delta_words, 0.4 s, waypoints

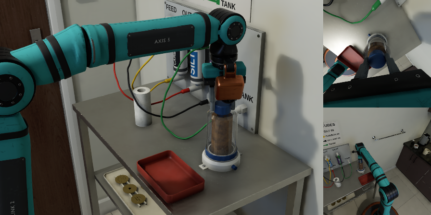R 148 532 1031, 0 100 0, 100 0 4, 45. Camera 719, -2 46 89, 100 4 0

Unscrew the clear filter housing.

R up 1 ccw 57 close 10
